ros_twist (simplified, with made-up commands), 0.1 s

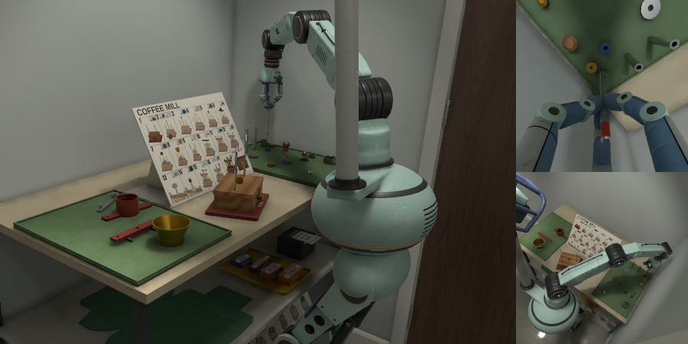R 527 -398 186, 0 0 -100, 92 40 0, 3, tips 0 -8 146, 10 6 146, -8 4 146. Base. Camera -533 1267 563, 52 -79 -32, -82 -56 6

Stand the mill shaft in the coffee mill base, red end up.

twist: {linear: {x: -0.185, y: 0.125, z: 0.047}, angular: {x: 0.00, y: 0.00, z: 0.00}}
gripper: {position: 0.000}
thumb: {thumb_x: 0.000, thumb_y: 0.000, thumb_z: 0.000}
index: {index_x: 0.000, index_y: 0.000, index_z: 0.000}
middle: {middle_x: 0.000, middle_y: 0.000, middle_z: 0.000}
cmd_vel: {linear: {x: 0.000, y: 0.000}, angular: {z: 0.00}}
